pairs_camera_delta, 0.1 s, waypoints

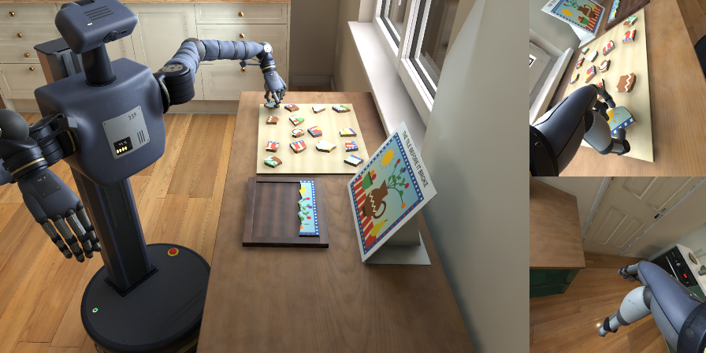R -358 108 814, 1 79 61, 77 39 -51, 96, tips 15 -12 123, 21 106 124, 4 106 125, -13 107 122, -28 104 102. L 31 -298 1797, 1 79 61, -46 -54 71, 27, tips 17 -18 107, 16 -76 108, 6 -44 64, -9 -41 57, -21 -40 52. Base. Camera 891, -1 -79 -61

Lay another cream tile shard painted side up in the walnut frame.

R: position x=+0 y=+0 z=+0 | L: position x=+1 y=-3 z=-13 rotation rx=-0.1 ry=-0.1 rz=+0.0 grip=-15 thumb thumb_x=+0 thumb_y=-7 thumb_z=-2 index index_x=+1 index_y=+8 index_z=-2 middle middle_x=+0 middle_y=+0 middle_z=-1 ring ring_x=-1 ring_y=-1 ring_z=-1 little little_x=+0 little_y=+0 little_z=-1 | base forward=+0 left=+0 turn_left=+0.0
